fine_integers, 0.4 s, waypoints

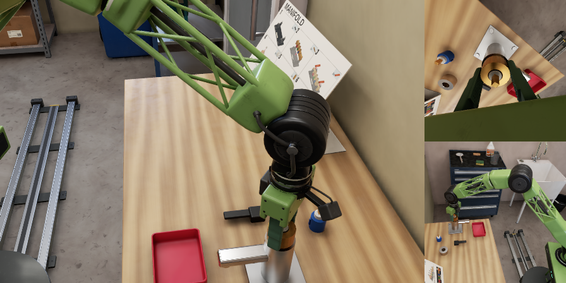R 959 -139 1003, 0 0 -100, -40 -92 0, 48. Camera 908 -646 1616, -11 77 -63, 99 15 0
95909,-13910,100318,-30742,6425,5,4840

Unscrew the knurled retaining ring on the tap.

95908,-13898,100516,-30742,6431,9,5856
